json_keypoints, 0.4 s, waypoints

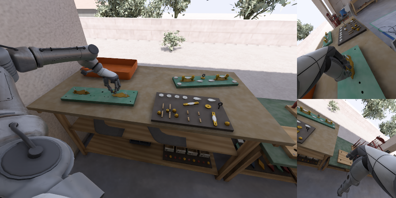R 501 -450 255, 0 0 -100, 100 0 0, 104, tips 9 -10 133, 25 112 135, 7 113 135, -11 113 131. L 555 535 57, -1 -4 -100, -54 84 -3, 4, tips 17 -39 134, 27 -59 136, 7 -60 135, -11 -47 60. Base. Head 29 39. Camera 128 43 483, 68 38 -63, 49 -87 0
{"right": {"points": [501.4, -450.6, 374.5, 439.3, -450.5, 254.7, 563.0, -450.5, 254.4], "thumb": [8.8, -10.0, 133.1], "index": [24.9, 112.2, 134.9], "middle": [6.5, 112.7, 135.3], "ring": [-11.4, 113.1, 131.3]}, "left": {"points": [555.6, 540.3, 176.7, 548.2, 545.2, 56.4, 561.0, 525.0, 57.2], "thumb": [16.7, -39.4, 134.3], "index": [26.6, -58.9, 135.8], "middle": [6.9, -60.1, 135.1], "ring": [-10.8, -47.1, 60.0]}, "base": [0.0, 0.0, 0.000], "head": [0.513, 0.674]}

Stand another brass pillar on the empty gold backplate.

{"right": {"points": [501.4, -450.8, 374.6, 439.3, -450.6, 254.7, 563.0, -450.7, 254.5]}, "left": {"points": [555.7, 540.3, 166.2, 549.4, 543.7, 46.0, 560.1, 526.8, 46.6], "thumb": [17.7, -51.5, 130.3], "index": [24.5, -51.6, 133.1], "middle": [6.3, -55.1, 132.5]}, "head": [0.511, 0.675]}
